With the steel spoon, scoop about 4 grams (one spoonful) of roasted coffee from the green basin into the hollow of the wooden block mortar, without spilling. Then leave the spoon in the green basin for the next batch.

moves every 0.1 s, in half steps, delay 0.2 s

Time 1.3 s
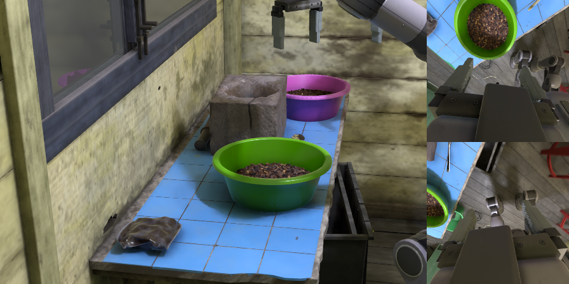C521 R617609716500600499585501552094e685565735 L547597654500600501585500552094e569557587

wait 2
L496504498
L491512495502498500500
L487520491504494498500e498518486
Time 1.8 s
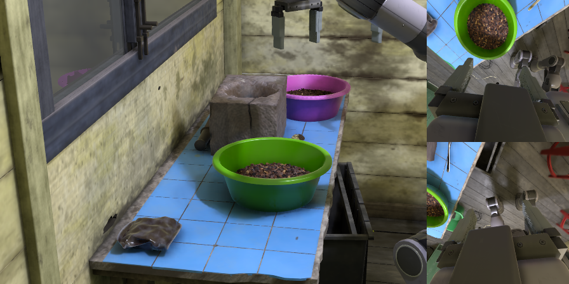C521 R617609716500600499585501552094e685565735 L547597654500600501585500552094e569557587

L483526488506494499500e498522482
L479534488506494499500e494530479
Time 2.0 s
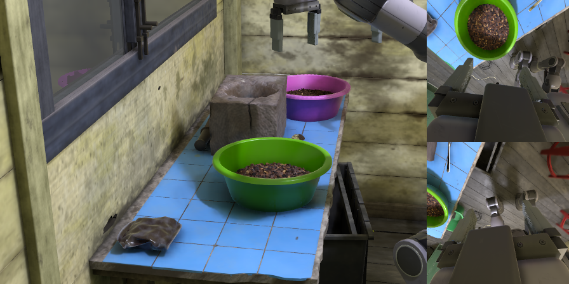C521 R617609716500600499585500552094e685565735 L546599653500600502585499553094e568558586

L477544487506494497500e492536481
L479554492508494497500e492544479
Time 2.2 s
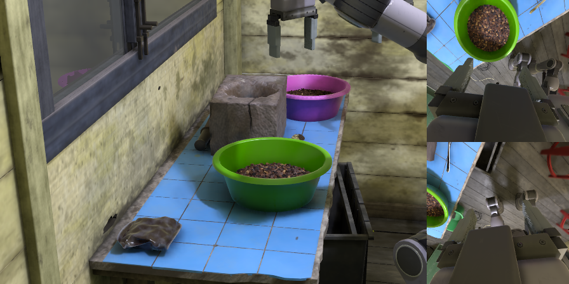C521 R617609716500600499585501552094e685565735 L544602652501600504583497555094e568561584

L482560496510494497500
L485566504511496495500
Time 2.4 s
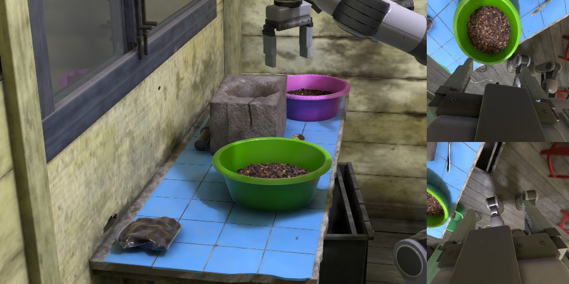C521 R617609716500600499585501552094e685565735 L541607651502600507582494557094e567565582

L489574513509500495500e485558492
L496580522508502497500e482564500
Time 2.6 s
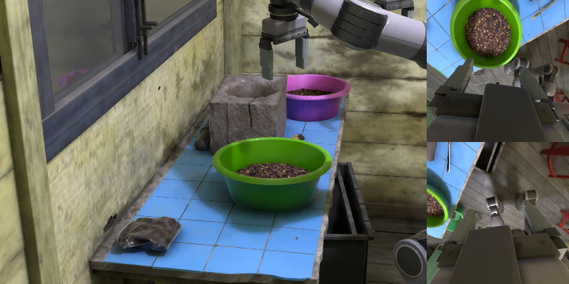C521 R617609716500600499585501552094e685565735 L540612651503599511581492559094e566571579

L504580535510506497500e481566506
L515578548510510497500e480562514
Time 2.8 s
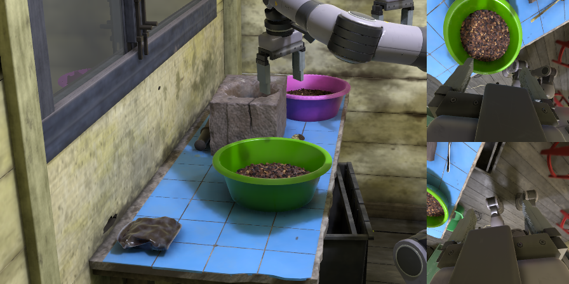C521 R617609716500600499585501552094e685565735 L538622653505599515580487558094e564577579

L524576559510514499500e477558526
L531572568510518501500e478558536
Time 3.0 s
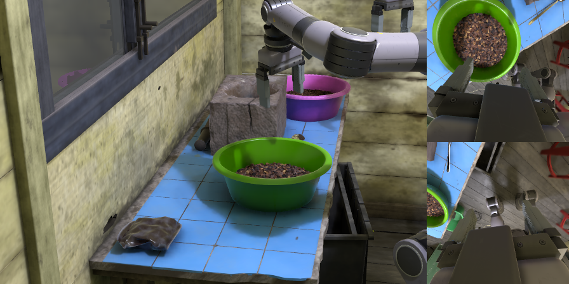C521 R617609716500600499585501552094e685565735 L539631657507598519582483555094e562584579

Re502498500 L538562575510522503500e477552544
L545554580509524505500e476540550
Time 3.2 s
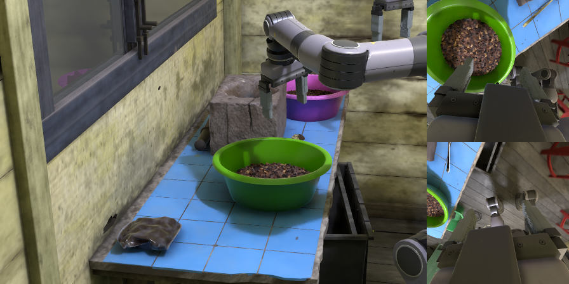C521 R617609716500600499585500552094e685565735 L542640664508597522585481550094e560591582

L549544584509526507500e478530556
L553538580509528507500e481528558
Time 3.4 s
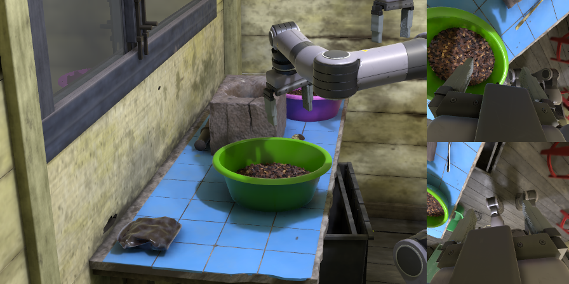C521 R617609716500600499585501552094e685565735 L547646672509596525589481541094e558597587

L554530574509528509500e484518557
L555524568509528511500e486506557
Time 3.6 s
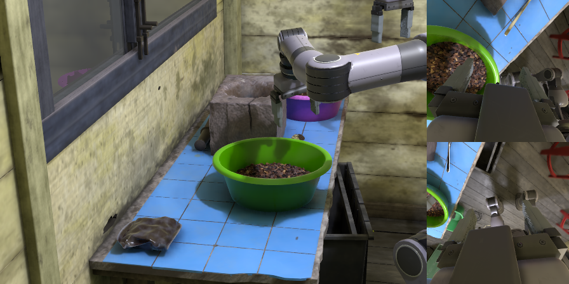C521 R617609716500600499585500552094e685565735 L552651682509596527593482531094e555601593

L551516562507528513500e488502555
L548512554507526513500e490498549
